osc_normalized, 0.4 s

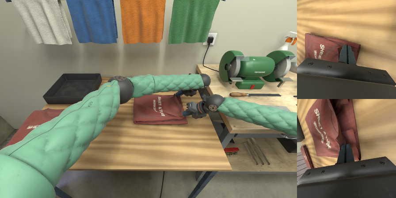R 697 -213 821, 34 55 -76, 1 -82 -58, 2. L 884 -208 821, 34 54 -77, 0 -82 -58, 2. Base. Head 0 41. Camera 148 -7 1433, 75 0 -66, 0 -100 0

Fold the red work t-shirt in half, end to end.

[0.004, 0.007, -0.002, 0.000, 0.000, 0.000, 0.98, 0.002, 0.006, -0.006, 0.000, 0.000, 0.000, 1.00, 0.000, 0.000, 0.000, 0.000, 0.000]
